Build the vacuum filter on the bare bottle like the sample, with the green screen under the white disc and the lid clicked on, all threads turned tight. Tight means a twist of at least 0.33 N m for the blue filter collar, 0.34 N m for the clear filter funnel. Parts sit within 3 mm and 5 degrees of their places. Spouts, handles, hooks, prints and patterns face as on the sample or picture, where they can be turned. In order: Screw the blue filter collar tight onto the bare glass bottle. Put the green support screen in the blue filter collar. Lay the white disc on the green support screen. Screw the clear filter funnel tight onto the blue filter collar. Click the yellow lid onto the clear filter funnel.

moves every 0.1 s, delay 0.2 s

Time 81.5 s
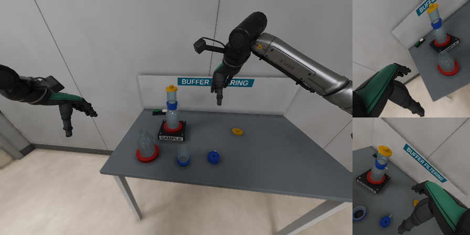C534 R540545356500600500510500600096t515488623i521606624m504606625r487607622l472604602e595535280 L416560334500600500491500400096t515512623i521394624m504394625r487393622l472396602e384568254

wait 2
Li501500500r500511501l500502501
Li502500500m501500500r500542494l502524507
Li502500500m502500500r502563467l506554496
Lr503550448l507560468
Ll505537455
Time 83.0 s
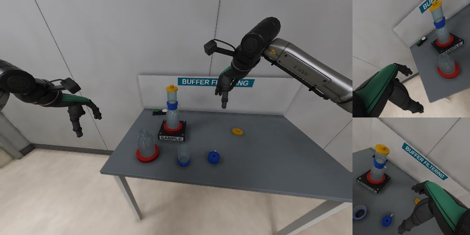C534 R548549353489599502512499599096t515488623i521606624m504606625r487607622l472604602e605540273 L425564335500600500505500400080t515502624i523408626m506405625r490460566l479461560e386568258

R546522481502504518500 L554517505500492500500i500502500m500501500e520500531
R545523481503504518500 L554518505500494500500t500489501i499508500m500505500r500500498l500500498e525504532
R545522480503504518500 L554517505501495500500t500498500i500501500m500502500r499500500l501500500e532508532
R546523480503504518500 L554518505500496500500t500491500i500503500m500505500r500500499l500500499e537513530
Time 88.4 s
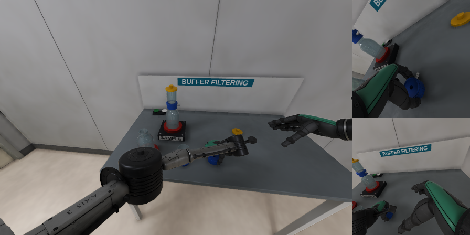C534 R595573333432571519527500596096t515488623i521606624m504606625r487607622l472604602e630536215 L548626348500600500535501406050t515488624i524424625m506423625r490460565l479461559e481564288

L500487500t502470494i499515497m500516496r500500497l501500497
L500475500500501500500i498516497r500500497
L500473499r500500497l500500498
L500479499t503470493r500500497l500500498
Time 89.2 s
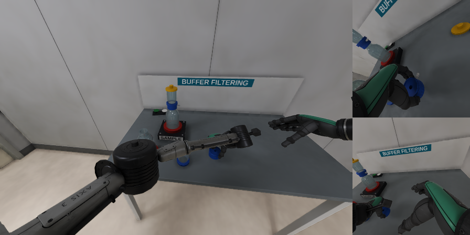C534 R595573333432571519527500596096t515488623i521606624m504606625r487607622l472604602e630536215 L548615348500600501534501406047t515486624i524425625m506424625r490460558l479460553e478559291

Lr499499499l500499499
hold
B499502498
Lr500498499l500499499 B498506494
B498510490
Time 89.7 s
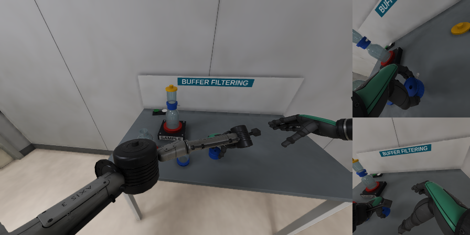C534 R595573333432571519527500596096t515488623i521606624m504606625r487607622l472604602e629536215 L548616348499600500534501406047t515486624i524425625m506424625r490459557l478459551e478559291

B497514486
B495519482
L499499500 B494523478
B494527474
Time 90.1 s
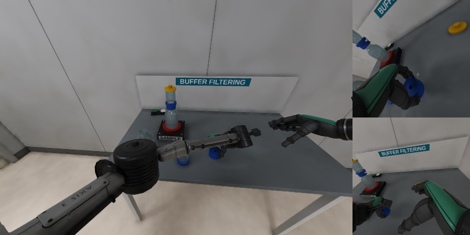C534 R595573333432571519527500596096t515488623i521606624m504606625r487607622l472604602e629536215 L548616348499600500534500406047t515486624i524425625m506424625r490457556l478458550e478559291

B493531470
B492535466
B491538463
B490541459
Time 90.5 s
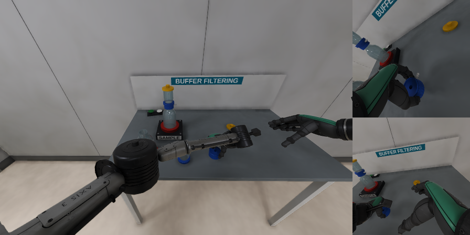C534 R595573333432570519527500596096t515488623i521606624m504606625r487607622l472604602e629536215 L548616348499600500534501406047t515486624i524425625m506424625r490457556l478458550e478559291

B490544456
B489548453
B489551451
B488554448
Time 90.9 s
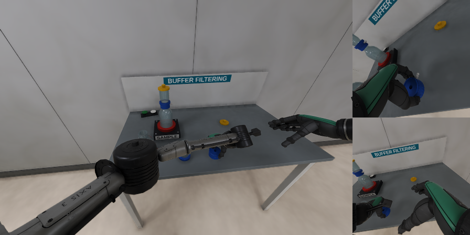C534 R595573333432570519527500596096t515488623i521606624m504606625r487607622l472604602e629536216 L548616348499600500534501406047t515486624i524425625m506424625r490457556l478458550e478559291

B488556446
B488558443
B488560441
B487562439
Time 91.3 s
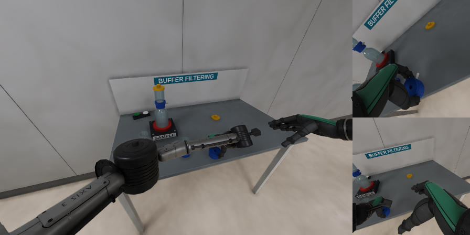C534 R595573333432571519527500596096t515488623i521606624m504606625r487607622l472604602e630536216 L548615348499600501534501406047t515486624i524425625m506424625r490457556l478458550e478559291

B486563439
B486565438
B486566436
B487566435
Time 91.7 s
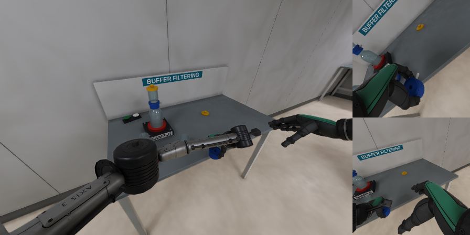C534 R595573333432570519527500596096t515488623i521606624m504606625r487607622l472604602e629536216 L548615348499600500534501406047t515486624i524425625m506424625r490457556l478458550e478559291

B487566435
B486567436
B486566436
B486566436
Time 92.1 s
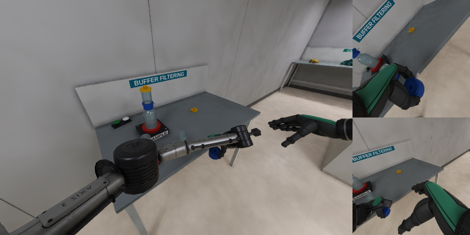C534 R595573333432570519527500596096t515488623i521606624m504606625r487607622l472604602e629536215 L548616348499600500534501406047t515486624i524425625m506424625r490457556l478458550e478559291

B487565436
B487564438
B487562439
B487561441
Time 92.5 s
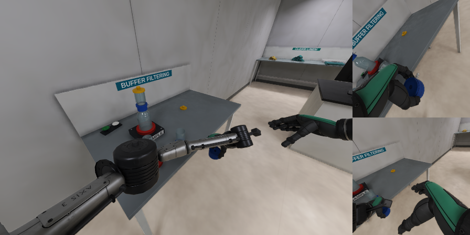C533 R595573333432571519527500596096t515488623i521606624m504606625r487607622l472604602e630536216 L548615348499600501534501406047t515486624i524425625m506424625r490457556l478458550e478559291

B487559442
B488557444
B488555447
B489552450
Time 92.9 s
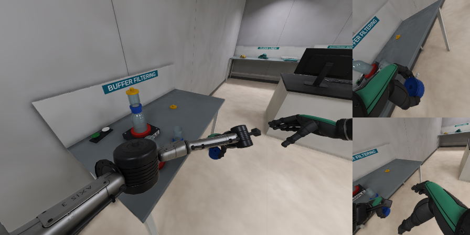C534 R595573333432571519527500596096t515488623i521606624m504606625r487607622l472604602e630536216 L548615348500600501534501406047t515486624i524425625m506424625r490457556l478458550e478559291

B489549452
B490546454
B490543458
B491540462
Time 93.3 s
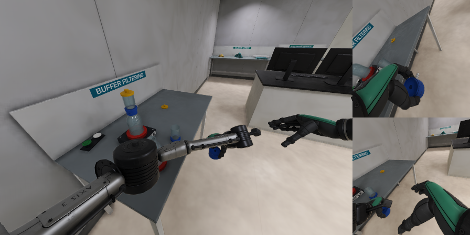C534 R595573333432571519527500596096t515488623i521606624m504606625r487607622l472604602e630536216 L548615348500600500534501406047t515486624i524425625m506424625r490457556l478458550e478559291

B491536465
B492532468
B493528472
B494524476
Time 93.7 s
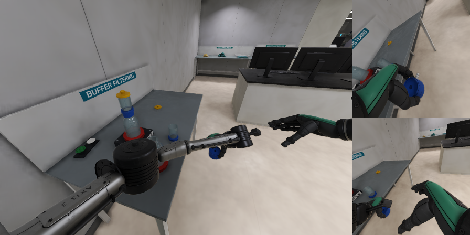C534 R596573333432571519527500596096t515488623i521606624m504606625r487607622l472604602e630536216 L549615348500600500534501406047t515486624i524425625m506424625r490457556l478458550e479559291

Lt502470493i497515497m501516495 B495520480
B496517484
B497513488
B498508492
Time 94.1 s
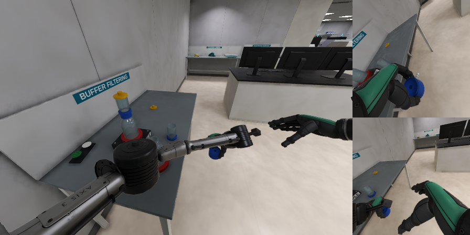C534 R595573333432571519527500596096t515488623i521606624m504606625r487607622l472604602e630536216 L548615348500600500534501406047t515486624i524425625m507423625r490457556l478458550e478559291

hold
hold
hold
hold
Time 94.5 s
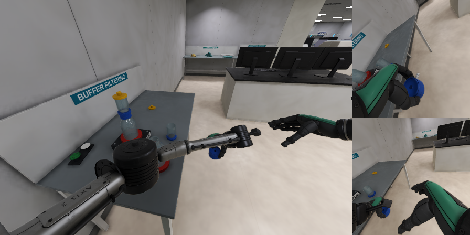C534 R595573333432571519527500596096t515488623i521606624m504606625r487607622l472604602e630536216 L548615348500600500534501406047t515486624i524425625m507423625r490457556l478458550e478559291

hold
R483505502501498502500 L485489499500498500500
R467511506501496504500 L472480498500496500500e468489517
R455516508501494506500 L461473499500494500500e459484520
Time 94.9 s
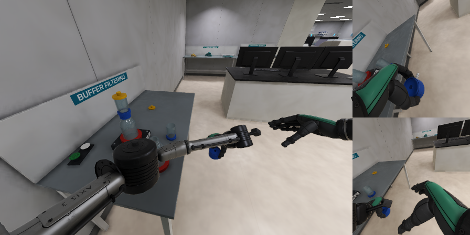C534 R593573333431570519526500597096t515488623i521606624m504606625r487607622l472604602e630537216 L546614348499600500535501406047t515486624i524425625m507424625r490457556l478458550e476559292

R450517509502493507500 L456470498499494500500e457478518
R448518509501493507500 L454468497499494500500e456479514
R448517509501494507500 L454467497499493500500e459483510
R449518509501494507500 L455468497499493500500e461488506
